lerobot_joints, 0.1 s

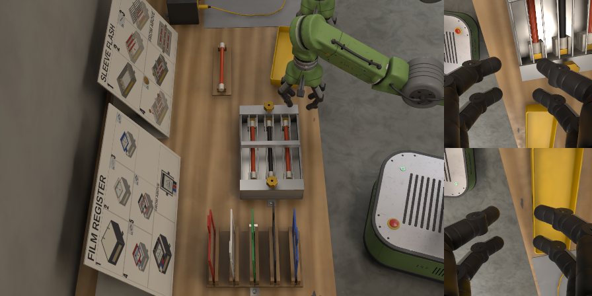R joints -21 14 72 26 123 145 138, 557 -14 153, 0 1 -100, 100 9 0, 34, tips 18 -26 146, 18 24 146, -18 24 146, -18 -24 146. L joints 4 -1 77 42 105 165 -75, 537 233 152, 0 0 -100, 100 8 0, 35, tips 18 26 146, 18 -25 146, -18 -25 146, -18 25 146. Torso joints 738. Base. Camera 407 1162 1349, 20 -51 -84, -95 -31 -4
{"right_j1.pos": -20.9, "right_j2.pos": 13.7, "right_j3.pos": 72.4, "right_j4.pos": 25.7, "right_j5.pos": 122.6, "right_j6.pos": 144.9, "right_j7.pos": 138.4, "right_grip.pos": 27, "right_thumb_x.pos": 18.4, "right_thumb_y.pos": -25.7, "right_thumb_z.pos": 146.2, "right_index_x.pos": 18.4, "right_index_y.pos": 24.4, "right_index_z.pos": 146.2, "right_middle_x.pos": -18.4, "right_middle_y.pos": 24.4, "right_middle_z.pos": 146.2, "right_ring_x.pos": -18.4, "right_ring_y.pos": -24.4, "right_ring_z.pos": 146.2, "left_j1.pos": 4.3, "left_j2.pos": -0.6, "left_j3.pos": 77.0, "left_j4.pos": 42.1, "left_j5.pos": 104.6, "left_j6.pos": 165.1, "left_j7.pos": -74.8, "left_grip.pos": 28, "left_thumb_x.pos": 18.4, "left_thumb_y.pos": 25.9, "left_thumb_z.pos": 146.4, "left_index_x.pos": 18.4, "left_index_y.pos": -24.8, "left_index_z.pos": 146.0, "left_middle_x.pos": -18.4, "left_middle_y.pos": -24.8, "left_middle_z.pos": 145.9, "left_ring_x.pos": -18.4, "left_ring_y.pos": 24.8, "left_ring_z.pos": 146.0, "t1.pos": 738.2, "forward.pos": 0.0, "left.pos": 0.0, "turn_left.pos": 0.0}

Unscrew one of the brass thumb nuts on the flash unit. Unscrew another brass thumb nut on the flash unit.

{"right_j1.pos": -21.0, "right_j2.pos": 14.2, "right_j3.pos": 71.9, "right_j4.pos": 25.6, "right_j5.pos": 122.7, "right_j6.pos": 144.8, "right_j7.pos": 138.6, "right_grip.pos": 28, "right_thumb_x.pos": 18.4, "right_thumb_y.pos": -26.1, "right_thumb_z.pos": 146.3, "right_index_x.pos": 18.4, "right_index_y.pos": 25.6, "right_index_z.pos": 146.4, "right_middle_x.pos": -18.4, "right_middle_y.pos": 25.6, "right_middle_z.pos": 146.4, "right_ring_x.pos": -18.4, "right_ring_y.pos": -25.6, "right_ring_z.pos": 146.4, "left_j1.pos": 4.5, "left_j2.pos": -0.3, "left_j3.pos": 76.5, "left_j4.pos": 42.3, "left_j5.pos": 104.9, "left_j6.pos": 165.0, "left_j7.pos": -74.9, "left_grip.pos": 29, "left_thumb_x.pos": 18.4, "left_thumb_y.pos": 26.4, "left_thumb_z.pos": 146.4, "left_index_x.pos": 18.4, "left_index_y.pos": -26.2, "left_index_z.pos": 146.1, "left_middle_x.pos": -18.4, "left_middle_y.pos": -26.2, "left_middle_z.pos": 146.1, "left_ring_x.pos": -18.4, "left_ring_y.pos": 26.2, "left_ring_z.pos": 146.1, "t1.pos": 738.2, "forward.pos": 1.7, "left.pos": 1.8, "turn_left.pos": 0.2}
